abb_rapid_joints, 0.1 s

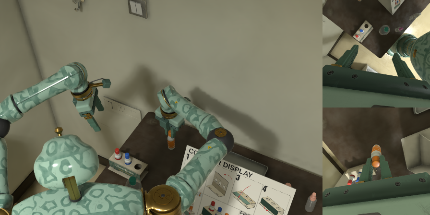R joints 94 49 -91 84 -125 103 48, 552 -316 195, 1 0 -100, -71 -70 -1, 18. L joints 119 7 -81 78 151 -111 13, 452 -59 442, -4 -26 -97, -99 15 0, 84. Torso joints 312. Base. Camera -659 -202 1650, 68 -5 -73, -11 -99 -4
T_ROB_R: MoveAbsJ [94.2,48.7,-91.0,83.6,-124.5,103.1,48.1], vmax, fine, tool0;
T_ROB_R: g_MoveTo 17.9;
T_ROB_L: MoveAbsJ [119.4,7.4,-81.2,77.9,151.4,-111.4,13.0], vmax, fine, tool0;
T_ROB_L: g_MoveTo 84.4;
Set_torso [312.5];
Set_base [0.0,0.0,0.0];

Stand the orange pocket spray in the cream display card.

T_ROB_R: MoveAbsJ [94.9,45.6,-90.1,88.8,-125.4,105.4,55.2], vmax, fine, tool0;
T_ROB_R: g_MoveTo 9.0;
T_ROB_L: MoveAbsJ [119.4,7.5,-81.2,78.0,151.3,-111.4,13.0], vmax, fine, tool0;
Set_base [0.0,-0.1,0.0];
